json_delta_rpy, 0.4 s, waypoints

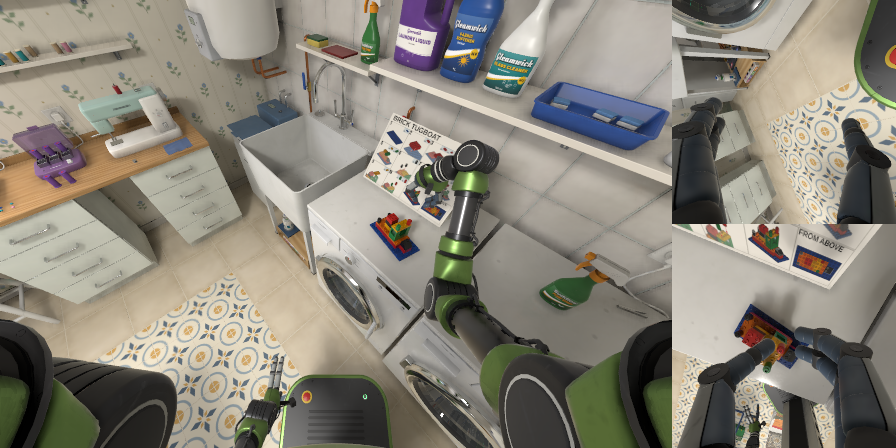R 646 -279 1043, 22 -7 -97, -37 -93 -2, 21, tips 0 -19 144, 12 20 145, -12 19 146. L 202 220 512, 72 0 -69, -69 0 -72, 126, tips 0 75 145, 12 -74 147, -12 -74 147. Base. Head 0 52. Camera 108 -1 1595, 62 0 -78, 0 -100 0

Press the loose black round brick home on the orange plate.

{"right": {"position": {"x": 1.7, "y": 12.1, "z": -7.0}, "rotation": {"roll": -19.9, "pitch": -17.7, "yaw": 34.4}, "grip": 0.14, "thumb": {"thumb_x": 0.0, "thumb_y": 3.1, "thumb_z": -0.9}, "index": {"index_x": 0.0, "index_y": -2.2, "index_z": -0.8}, "middle": {"middle_x": 0.0, "middle_y": -3.7, "middle_z": -0.8}}, "left": {"position": {"x": 0.0, "y": 0.1, "z": -0.1}, "rotation": {"roll": 0.0, "pitch": 0.1, "yaw": 0.0}}, "base": {"forward": 0.2, "left": 0.0, "turn_left": 0.0}}
